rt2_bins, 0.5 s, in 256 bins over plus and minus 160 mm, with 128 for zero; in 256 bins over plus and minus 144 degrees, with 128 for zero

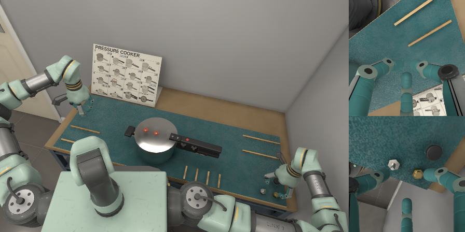R 200 -636 97, 0 1 -100, -37 -93 -1, 58, tips 0 -37 147, 32 19 146, -32 19 146. L 498 220 227, 0 0 -100, 30 95 0, 13, tips 0 15 147, 12 -7 146, -13 -8 147. Base. Camera -151 -113 976, 64 -8 -76, -3 -100 7

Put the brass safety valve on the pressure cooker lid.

0 121 114 116 128 128 131 151 128 128 128 128 128 128 128 128 128 128 128 128 128 128 128 231 128 128 128 128 128 128 128 128 128 128 128 128
